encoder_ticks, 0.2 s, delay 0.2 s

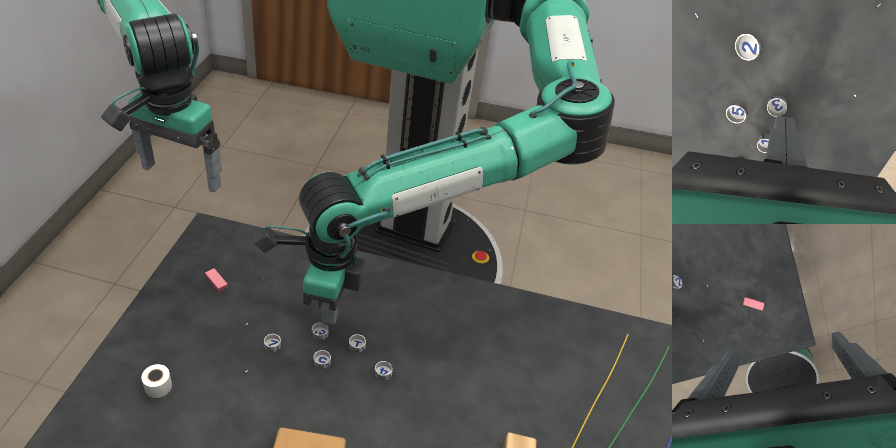R joints 96 26 -86 75 -87 98 -130, 693 -137 987, 0 0 -100, 0 -100 0, 110. L joints 89 22 -96 66 92 -83 -36, 731 134 840, 0 0 -100, -99 -17 0, 0. Torso joints 542. Camera 1351 430 1630, -68 -31 -67, -43 90 1
3143,2338,1075,2903,1063,3166,569,110,3058,2293,956,2798,3091,1098,1639,0,542

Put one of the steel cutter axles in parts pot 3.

3143,2339,1075,2904,1063,3166,570,110,3044,2262,958,2751,3081,1109,1561,0,542
